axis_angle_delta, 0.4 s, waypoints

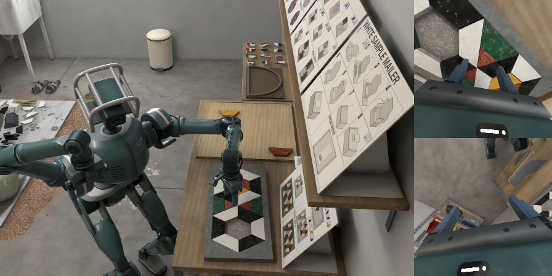R 320 -266 1161, 0 0 -100, 0 100 0, 110. L 492 211 911, 1 0 -100, -94 34 -1, 63. Base. Camera 1298 -648 2130, -58 53 -61, 69 72 -3

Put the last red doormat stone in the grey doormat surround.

right position: 0.0 0.0 0.0
left position: -7.3 11.9 0.3; rotation: 0.01 0.02 -1.00 9.3
